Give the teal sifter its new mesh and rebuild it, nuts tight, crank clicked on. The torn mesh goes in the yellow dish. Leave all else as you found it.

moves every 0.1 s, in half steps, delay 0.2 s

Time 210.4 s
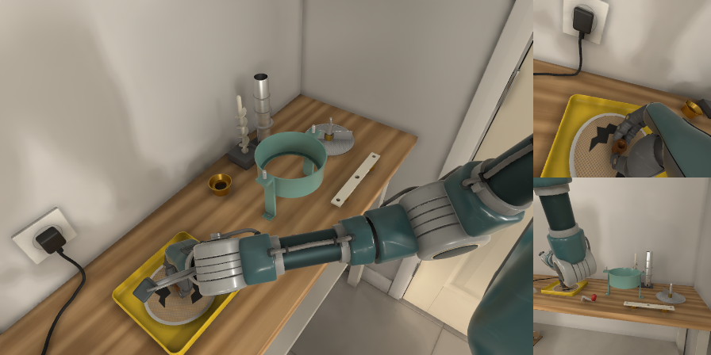C546 R452654330476597490453497588017t515531624i524561625m506563624r489543556l478542551e559603324

Rt500494500m500508501r500498507l501498506
R499498498t500497500m501506501l501499503
R499486498r500501503
R500468500i500502500m501503500r500500502l500500502
R504440507500504500500m500498500r500500502e501496515
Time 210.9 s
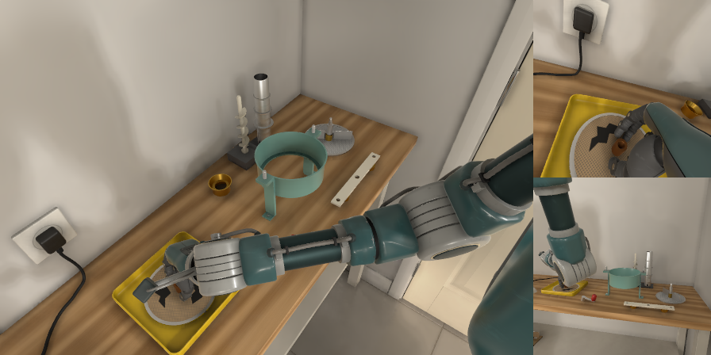C546 R452654330476597490453497588031t515524624i524568625m506571625r490541562l479539556e559603324

R508416516500510500500i500501500m499497500r500499503e499494519
R516408535500514500500l500500502e501494524
R524416555500514500500m500498500e507492530
R531428572500514500500l501500501e513490538
R539442583500514500500
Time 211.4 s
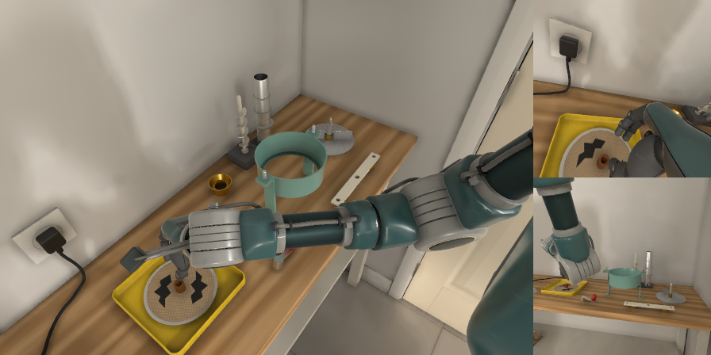C546 R454637335475596492458497591032t515524624i524570625m506571626r490540566l478539558e559602328

R543454588500514500500
R547464590499514498500
R550472591499514498500
R552478592500514500500e538486543
R556484590500514500500e544484540
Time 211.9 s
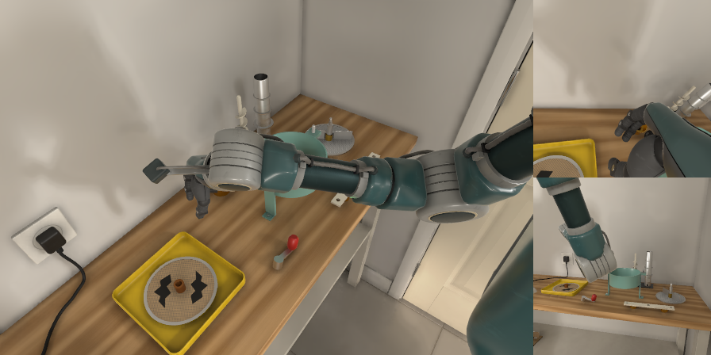C546 R465622358474596494470498596031t515524624i524570625m507570625r490540566l479539559e566599338

R558488589500514500500e544486533
R561494588500514500500e547486530
R565496586500514500500e548486527
R568496584500514500500e547484525
R568498582500514500500e548484522
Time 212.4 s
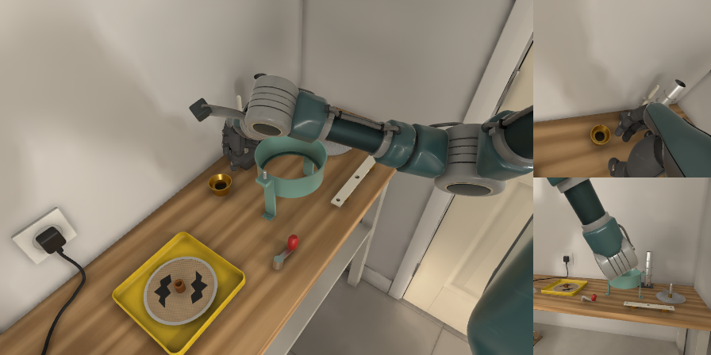C546 R480618384473596497483498599031t515524624i524570625m507570625r490540566l479539559e578596348

R571502580500514500500e547482521
R575504578500514500500e548482518
R576504577500514500500e547482516
R577506575500514500500e545480513
R580508571500514500500e544480511
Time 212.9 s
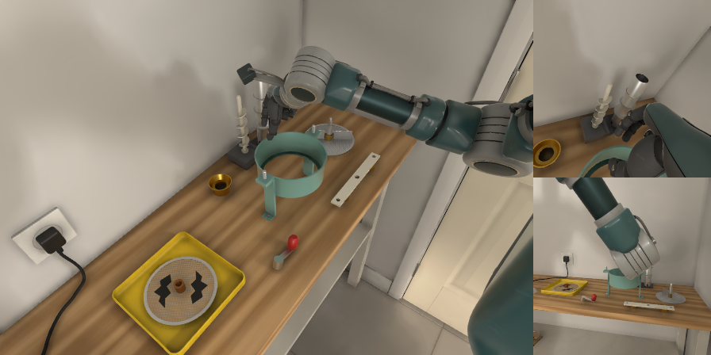C546 R500619407473596500496499600031t515524624i524570625m507570625r490540566l479539559e591591354

R581512568500514500500e543482509
R583516568502514499500e539482507
R583522565502514499500e536484504
R582532559500514500500e532486501
R577544552500514500500e524492499
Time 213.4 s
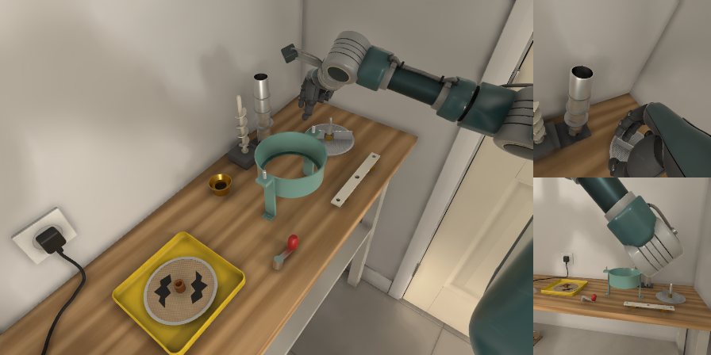C546 R522622428473596503509500600031t515524624i524570625m507570625r490540566l479539559e603586356

R558550538500512500500
R535552520500510500500
R515532508
R502512499502502499500
hold
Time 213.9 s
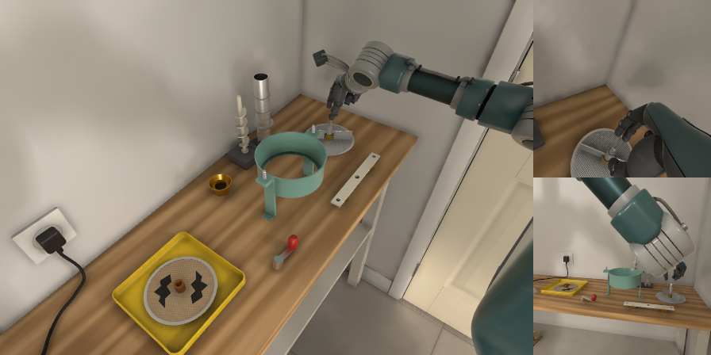C546 R540634440473596505521501598031t515524624i524570625m507570625r490540566l479539559e608585355

R500498496
hold
hold
hold
R498496496
hold
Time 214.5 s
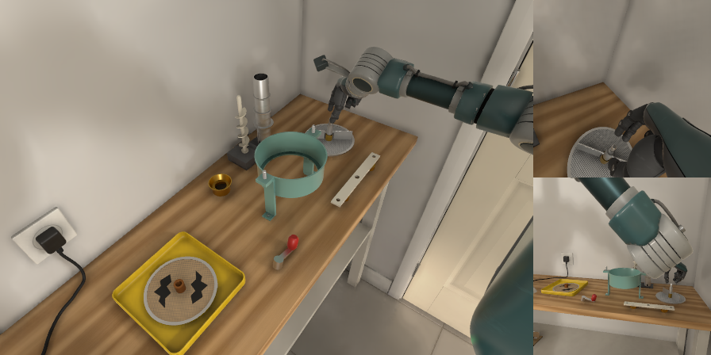C546 R540636441474596506522500598031t515524624i524570625m507570625r490540566l479539559e608585355

hold
hold
R499520503m500499500
R497544508t501504499i500498499m500497499r500500499
R497558506t500501500i500498500m500497500r501500500
R498560501t500501500i500499500m500499500
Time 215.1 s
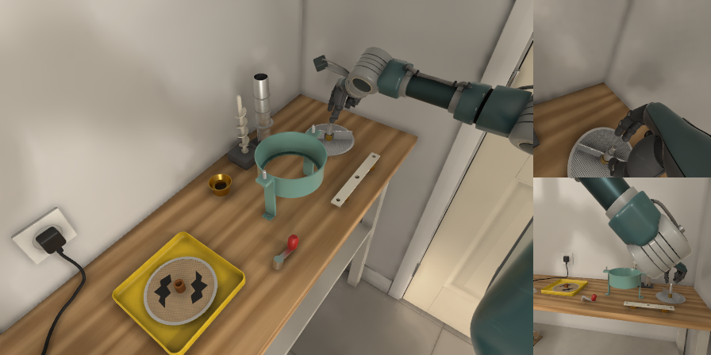C546 R540638441474596506522500598031t515524624i524570625m507570625r490540566l479539559e607586355

R500560496t501505499i499498500m500498499r500500498l500500499
R500552496t500503500i500497500m500496500r499500500l500499500
R501530497t500507500i500492500m500495500l500500501
R501510497t500507501i500491501r500500501l500500501
Rt500502500i500496500m500495500
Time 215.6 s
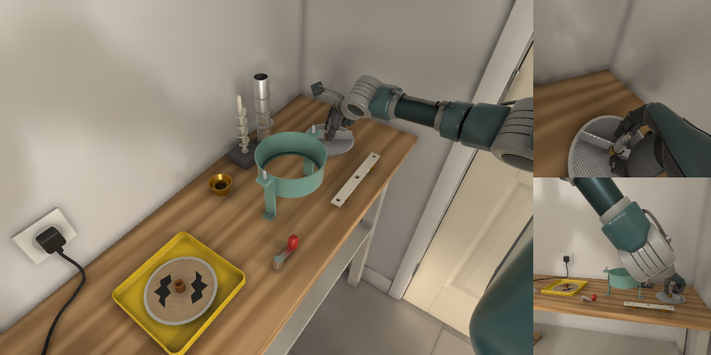C546 R539654442474596506522500598022t515529623i523567625m506565625r490540565l479539559e601590353

Rt500497500i500496500m500495500
Rt500501500m499500500
Rt501509498i499495499m500499499r500500499l500500499
Rt501515496i499495498m500498498r500500497l501500497
R499492498t501514496i499494498m500496498
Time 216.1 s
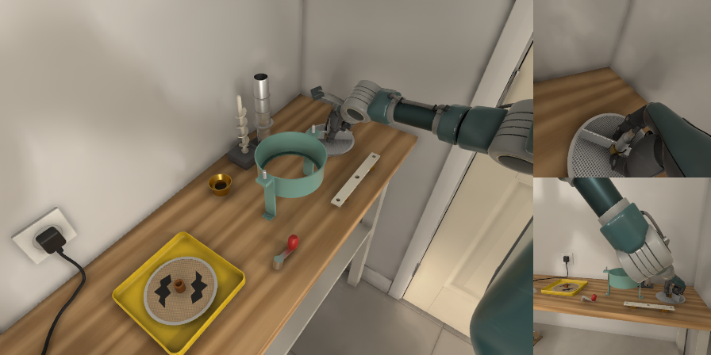C546 R539655442474596506522500598015t515530624i524559626m506560625r490540566l479539560e600590353

R499478498t501510497i499495498r500500497l501501497
R496440497r500500497l501500497e521484514
R495408494i499494498l500500498e530476518
R486390490t502511497i499493498r500500497l500500498e524476519
R476388485t502512497i498492498m500495498l500500498e510480520
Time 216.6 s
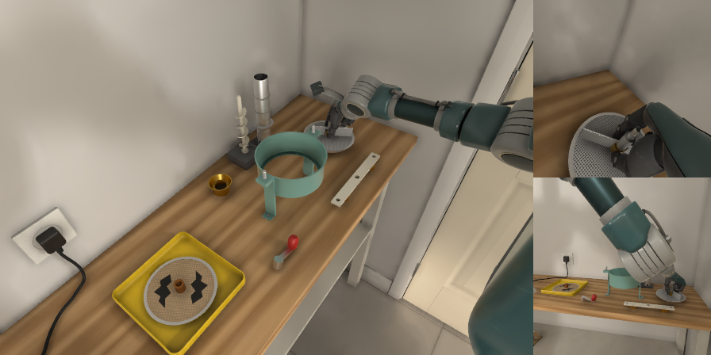C546 R539650442474596506522500598012t515534624i524560626m506561625r490540562l479540556e602589354

R461394477t502513496i498492497r500501497l500501498e498484522
R449400470500498500500i498491497m500494498l500501498e484488522
R436414459r500501498e470494516
R428430445r500501498l500501499e460502510
R428454427500498500500e459512499
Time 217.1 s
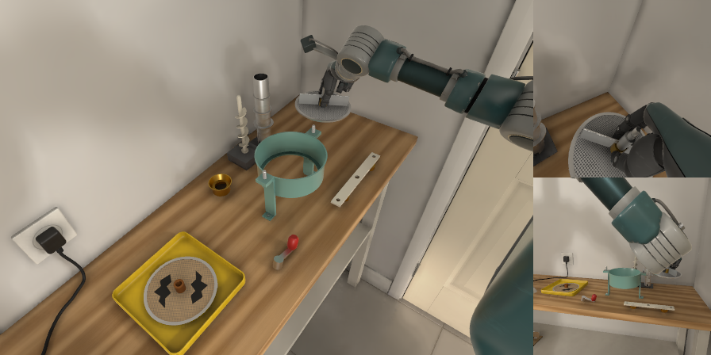C546 R531622438474596506521499598011t515534624i524559626m506560625r490541558l479540553e604584358

R431474412e463520490
R444488401t503513496r499501499l500501499
R458498393500498500500
R476508389
R488514391501498502500
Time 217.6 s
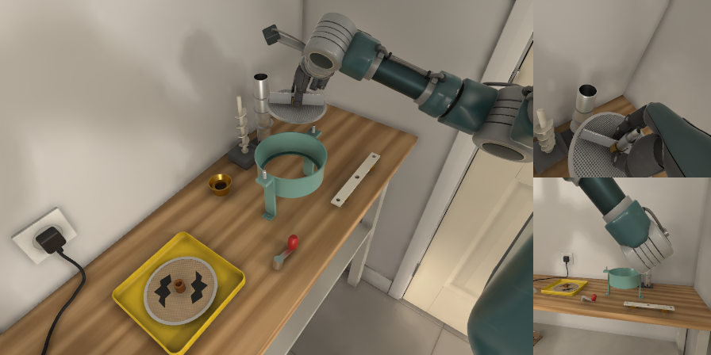C546 R513611418474596506520499598011t515534624i524559626m506560625r490542556l478542551e594588357

R496522414e515520468
R502528443
R502520470
R500508487
R499500494
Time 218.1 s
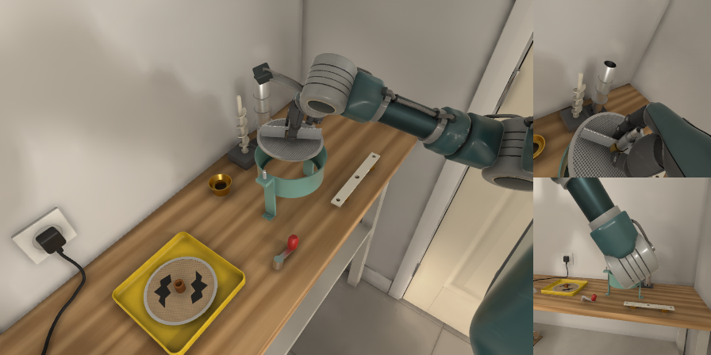C546 R510615394473596507519498598011t515534624i524559626m506560625r490542556l478542551e596595347

hold
hold
hold
R498502496499500494500
R496508497501500488500
R495510496502498487500
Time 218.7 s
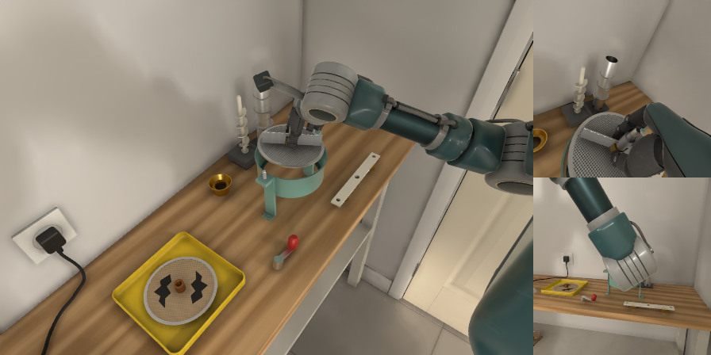C546 R510617392473596506519499598011t515534624i524559626m506560625r490542556l478542551e596595346

R497512495502498490500
R497516495
R499520498501500497500
R501526497
R500532496
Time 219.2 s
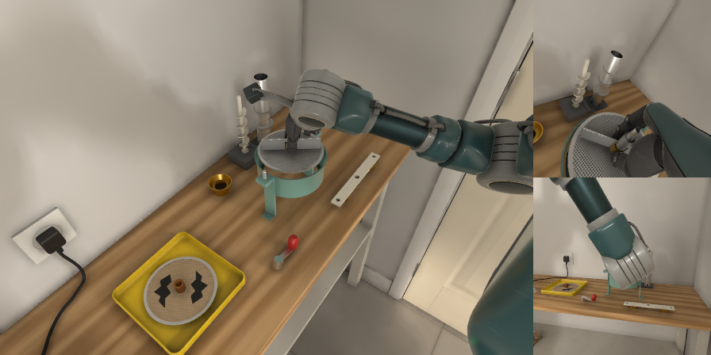C546 R509621392482598506518497598011t515534624i524559626m506560625r490542556l478542551e593596347

R500538496
R501540497
R501538497e506500495
R501534497t502510497i498493498m500496498e505500497
R499524498t501503499i499498499m500498499e503502496
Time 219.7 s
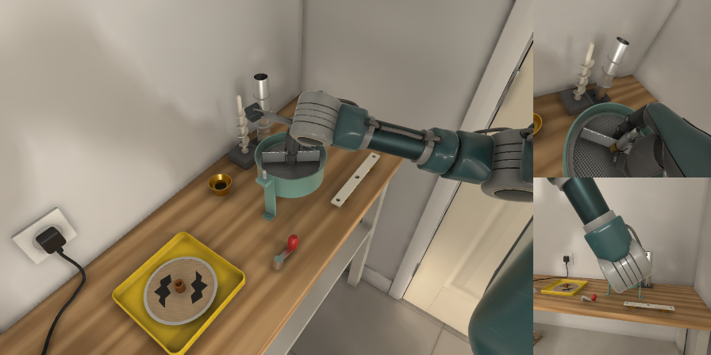C546 R509630392482598507518497598011t515534624i524559626m506560625r490542556l478542551e594597344

R498514496t500499500i500501500m500501500e501502497
R498506496t500499500i500501500m500502500
R501502497t500499500i500502500m500502500
Rt500498500i500502500m500503500
R501500497t500494500i500507499m500506500r500499502l500499501
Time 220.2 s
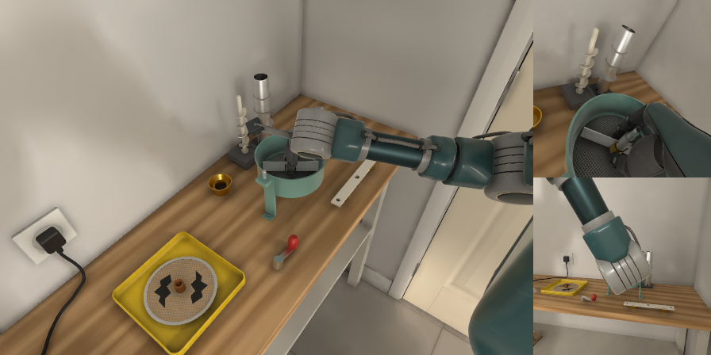C546 R509637392482598507518496598014t515532624i524561626m506561625r490542556l478542551e594597343

Rt500493500i500508499m500506500r501497503l501497503
Rt500495500i500506500r500499506l501497504
Rr500499504l501499505
R499486498r500500503l500500503
R499468498i499499500r500500502l500500502
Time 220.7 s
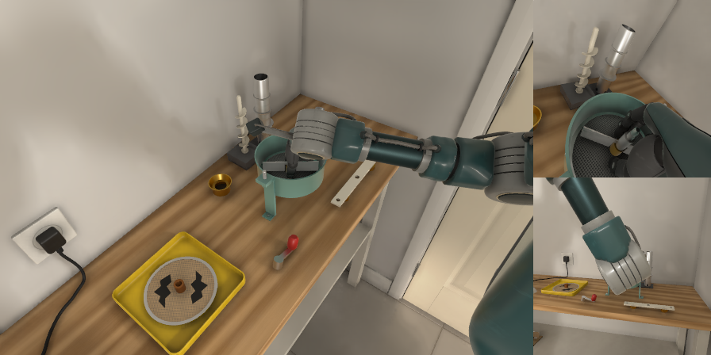C546 R509637392482598507518496598029t515525624i524569625m506568625r490540559l478539553e595597343

R501454497r500500502l500500502
R500448496r500500502
R501446497r500500502l500500502
R501446497i500501500m500501500r500500502e496490518
R520450503499488498500t500496500i500504500m500504500r500500502l501500501e525480526
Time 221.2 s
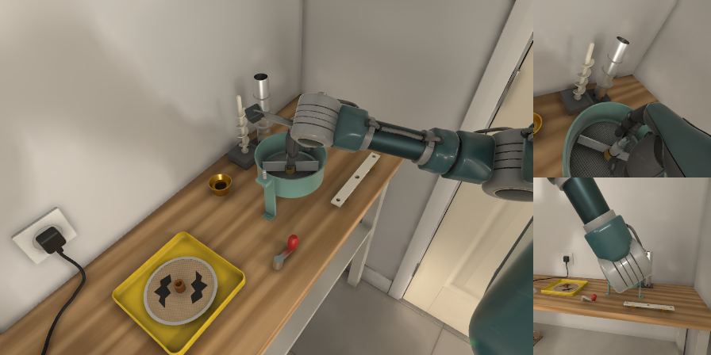C546 R509628392482598507518496598029t515525624i523569626m506568625r490540564l478539558e594597345

R550456510497470495500l501500501e572464530
R582468514498458492500e612444529
R596482515498452492500
R600498515500448491500
R599512516500448491500
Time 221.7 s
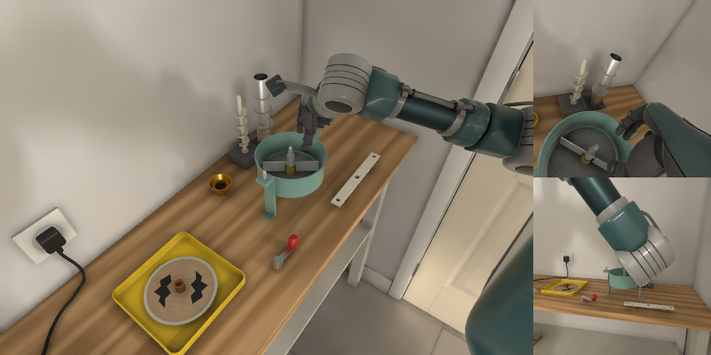C546 R519616394485599503499497600037t515521624i523572626m506572625r490540566l479539560e607589351

R586534514500450491500
R572560512503450492500
R554582508503450492500
R536592504503450492500
R522590502503454494500
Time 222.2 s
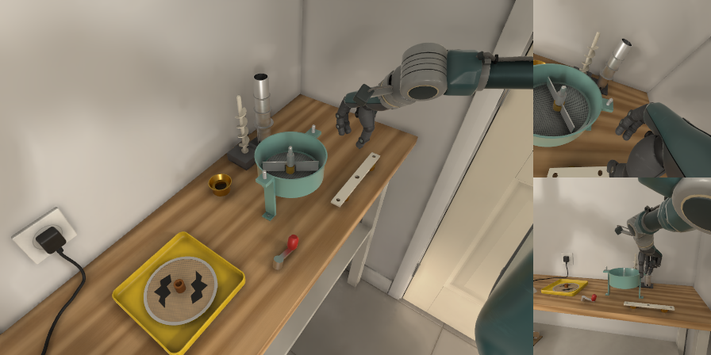C546 R545623399493600498452498588037t515521624i523573626m506572625r490540566l479539560e638562354

R510578502504462495500
R504550498505476497500
R500520496
R500502496500498500500
hold
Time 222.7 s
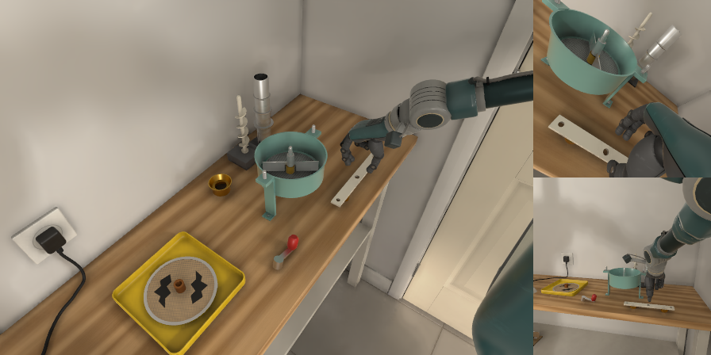C546 R550644400500600500423500563037t515521624i523573626m506572625r490540566l479539560e638560356

hold
hold
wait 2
R498500496
hold
R500500496
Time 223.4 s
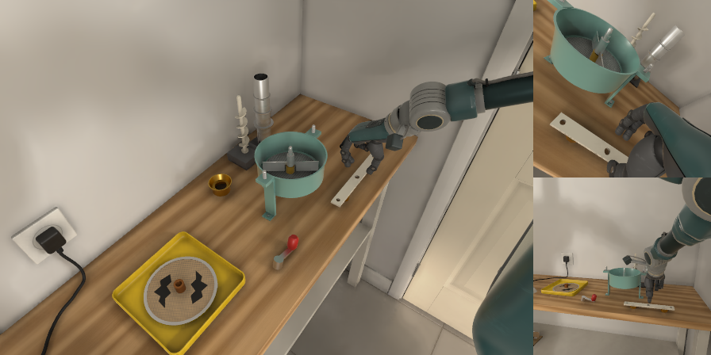C546 R550645400499600500422500563037t515521624i523573626m506572625r490540566l479539560e637560356

hold
hold
R498510496t500503500i500497500m500497500
R498524496501500502500t500505500m500499500
R498538496t500503500m500499500
R499546498t500506500i500494500m500494500
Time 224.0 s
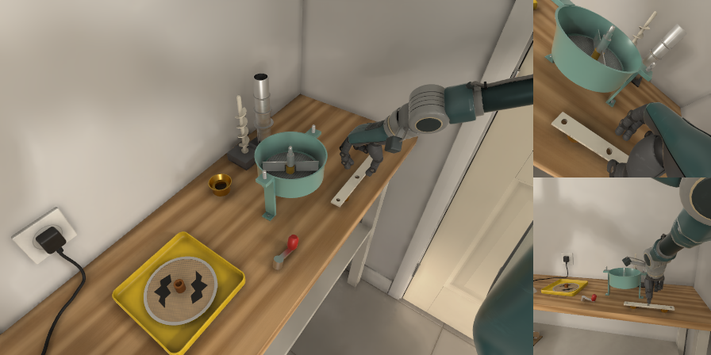C546 R550647400499600500422500563034t515522624i523571626m506571625r490540566l479539560e637561356

R499530498502500499500t500504500m500489500
Rt500504500i500494500m500493500
Rt500504500i500494500m500495500
Rt500505499i500498499m500499499
Rt501510497i500496498m500497498r500500497l500500498
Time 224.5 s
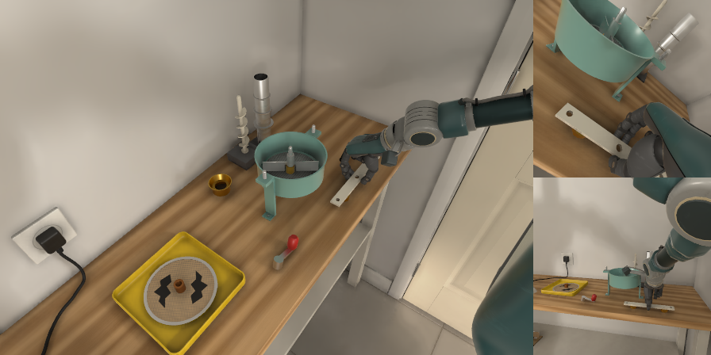C546 R549654400499600500422499563022t515527625i523564626m507564626r490540566l479539560e635567353

R501494497t501515495i499495497m499495497
R500482496t501514496i499494498r500500497l501500497
R497450495i499493498m499493497r500500497
R496418493r500500497l501501497
R493402486m500493498r500500497
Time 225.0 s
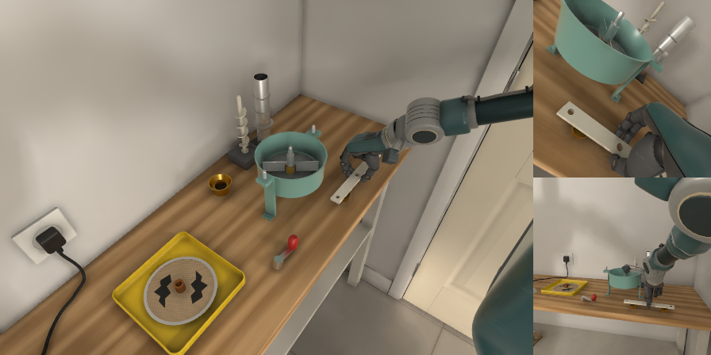C546 R550652400499600500422499563020t515530624i524564625m506564625r490540563l479539557e635566354

R487400475
R475404466r500501497l500500498
R464412458
R447426451
R431442450r499501498l500501498
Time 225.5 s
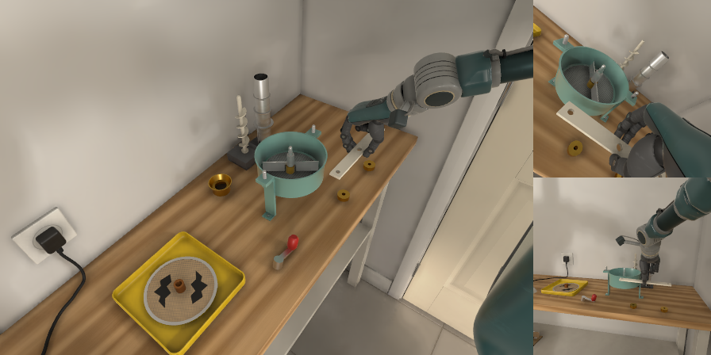C546 R545626394499600501422499563019t515529624i524564625m506563625r490541559l479540554e640551358

R415468463
R403486483e421594509
R399494505r500502499l500501499
R405496525
R429498528
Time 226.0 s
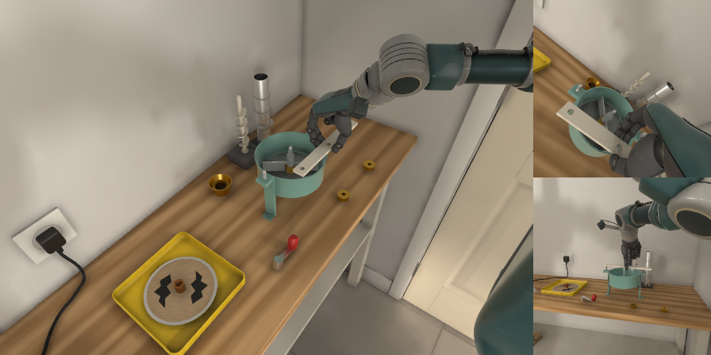C546 R524615386499600500422499563019t515529624i524564625m506563625r490542556l478541551e629566360

R455498521
R477498512
R489498506
R495498503
hold
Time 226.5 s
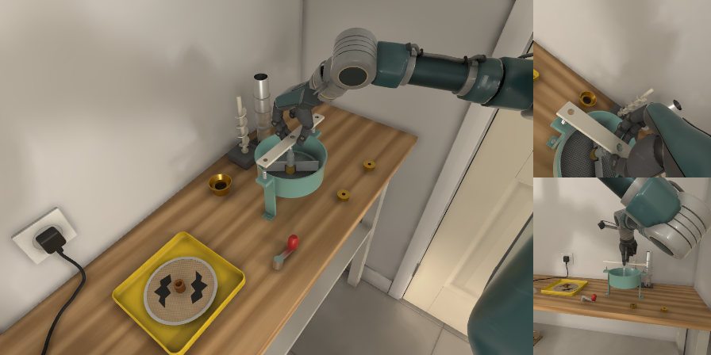C546 R510615392499600500422500563019t515529624i524564625m506563625r490543556l478542551e611576363

hold
hold
R497516495504500498500
R495534494507500496500
R496536493
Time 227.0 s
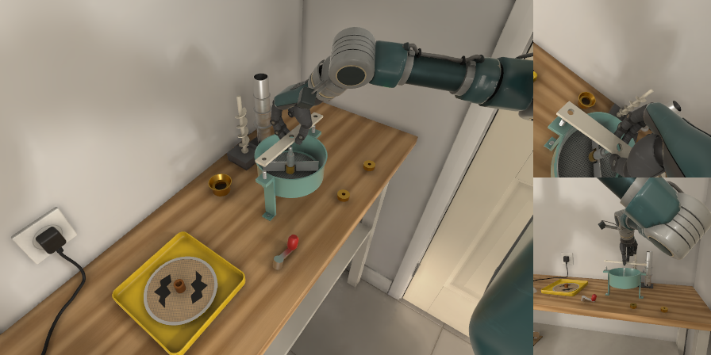C546 R509615393499600500422499563019t515529624i524564625m506563625r490543556l478542551e610576363

R500530496
R501526497
R499524498t500510498i499495499m500494498
R499516498t500503499i500498499m500498499
Rt500499500i500501500m500501500
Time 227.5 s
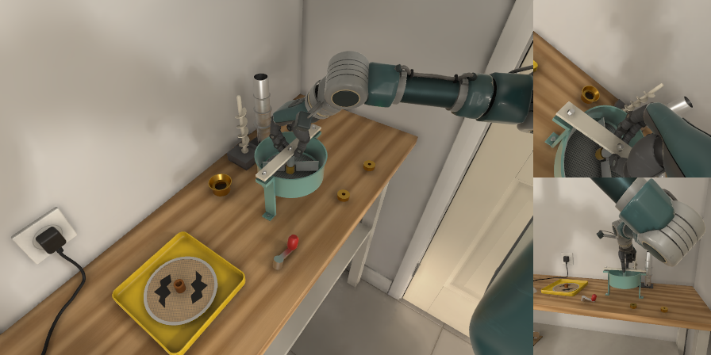C546 R509624392501600503422499563020t515529624i524564625m506563625r490543556l478542551e609580361

R501502497i500502500m500502500
Rt500499500i500502500m500502500
Rt500498500i500503500m500503500
Rt500494500i500506500m500506500r500499501l500499501
Rt500495500m500506500r500499502
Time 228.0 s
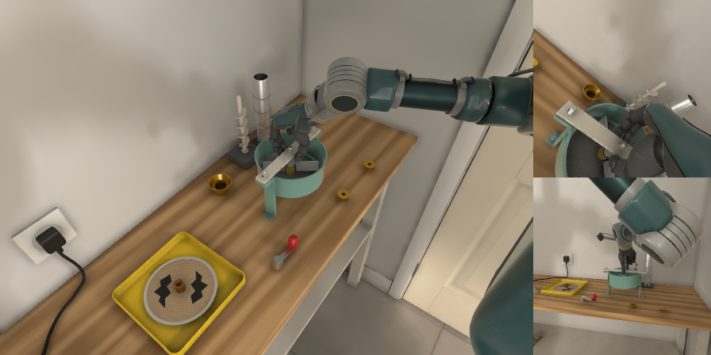C546 R508626393501600503422499563024t515527624i524566625m506566625r490543556l478542551e609580360

Rr500498506l501498505
R500490496r500499504l501499503
R500470496r500499507l501499506
R510452502t500497500i500503500m500503500
R538442512499506498500r500499503l500499504
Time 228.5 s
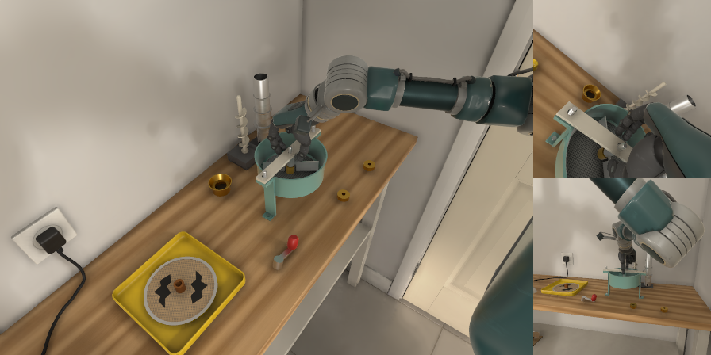C546 R508625392501600503422499563035t515522624i524571625m506572625r490541561l479540555e609580360

R568446523499510498500r500500502
R591464532498512501500
R602482535498512501500r500500501
R607492537498512501500
R604504536498512501500
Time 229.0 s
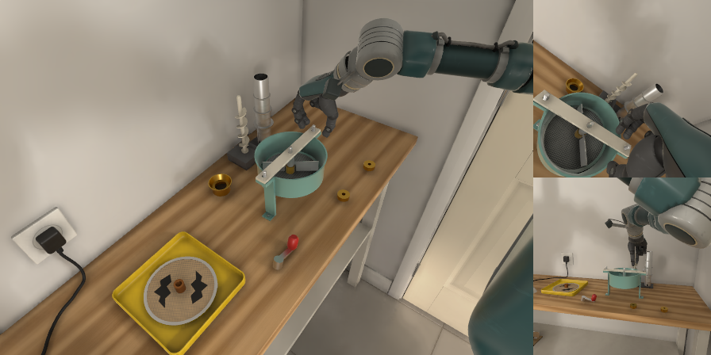C546 R525613399501600502427499568040t515519624i524574625m506575625r490540566l478539560e621570363

R600524536498512501500
R591546532500512500500
R577568527500512500500
R560586520500512500500e511512483
R542600512500512500500e499554476
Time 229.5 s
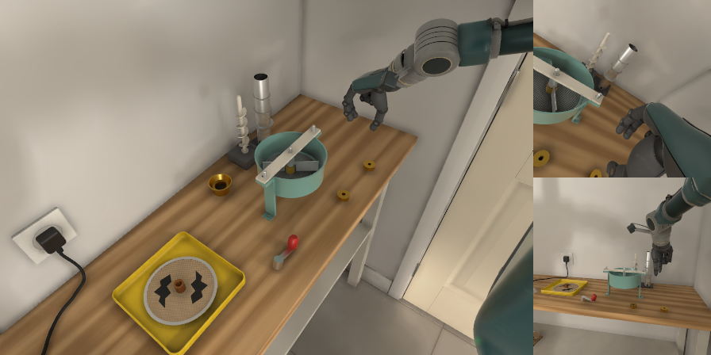C546 R552620409500600501435499576041t515519624i524574625m506575625r490540566l478539560e640547360

R525602505500512500500e489576470
R512592501501510502500
R504570498501508502500
R501536497
R499506498
